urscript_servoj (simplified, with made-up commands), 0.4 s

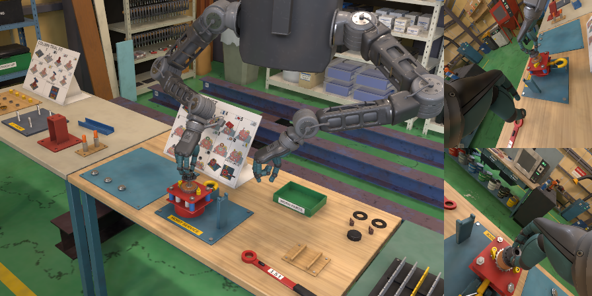R joints -5 47 -37 128 -1 -73 63, 385 -212 163, 0 -1 -100, 99 -14 0, 17, tips 15 29 124, 24 61 125, 7 61 125, -10 43 55. L joints 59 50 -90 117 57 -42 6, 410 65 214, 0 1 -100, -41 91 0, 12, tips 16 -28 124, 15 -66 126, 6 -44 74, -10 -40 66. Torso joints 608. Base. Camera 1581 371 947, -83 -32 -46, -37 93 2
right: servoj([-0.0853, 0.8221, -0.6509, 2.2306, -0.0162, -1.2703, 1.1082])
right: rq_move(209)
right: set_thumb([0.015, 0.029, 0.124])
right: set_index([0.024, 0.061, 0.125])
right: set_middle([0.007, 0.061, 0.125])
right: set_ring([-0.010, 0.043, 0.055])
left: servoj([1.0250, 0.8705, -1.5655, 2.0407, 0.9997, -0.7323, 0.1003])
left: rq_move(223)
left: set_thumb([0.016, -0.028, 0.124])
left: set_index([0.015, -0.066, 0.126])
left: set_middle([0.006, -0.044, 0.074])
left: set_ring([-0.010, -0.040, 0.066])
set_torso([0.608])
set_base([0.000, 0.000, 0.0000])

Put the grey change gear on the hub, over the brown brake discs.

right: servoj([-0.0917, 0.8129, -0.6580, 2.2062, -0.0328, -1.2478, 1.1126])
right: rq_move(249)
right: set_thumb([0.016, 0.048, 0.118])
right: set_index([0.022, 0.053, 0.122])
right: set_middle([0.006, 0.051, 0.121])
right: set_ring([-0.010, 0.042, 0.056])
left: set_thumb([0.015, -0.028, 0.124])
set_base([0.000, 0.000, 0.0004])
